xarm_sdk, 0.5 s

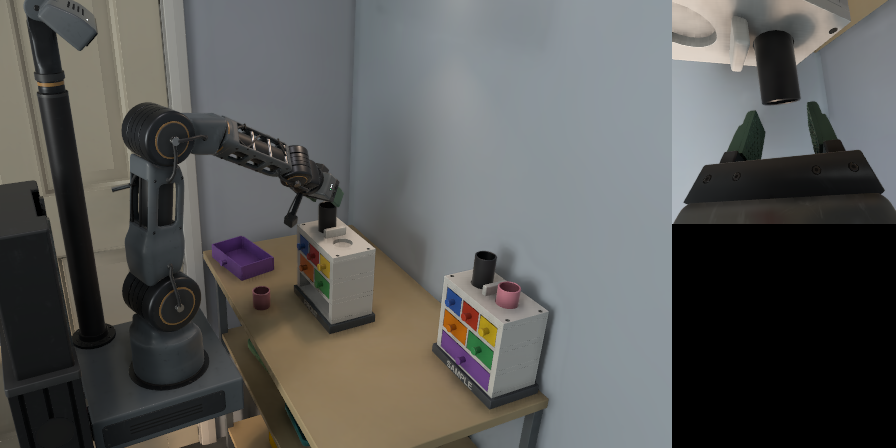R 506 177 297, 65 43 -63, -56 83 -1, 54. Base. Camera -142 -1053 870, 44 79 -42, 88 -47 2
arm.set_servo_cartesian([506.2, 177.0, 296.5, -179.3, 50.8, -145.7])
arm.set_gripper_position(488)
base.move(0.0, 0.0, 0.0)

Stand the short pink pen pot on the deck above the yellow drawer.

arm.set_servo_cartesian([490.6, 166.5, 311.9, -179.3, 50.8, -145.7])
base.move(0.2, 0.0, 0.0)
